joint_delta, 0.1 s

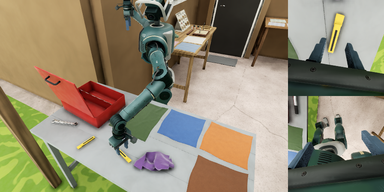R joints 116 38 -60 119 -45 115 -82, 252 -140 470, 0 0 -100, 0 -100 0, 110. L joints 97 102 -124 66 -79 65 -78, 210 714 65, 1 -1 -100, 65 76 0, 45. Torso joints 480. Base. Camera 47 1251 833, 6 -80 -60, -100 -5 -2

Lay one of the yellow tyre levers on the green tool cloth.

R500501500501500500500500 L485464413478574418478500 B500500500
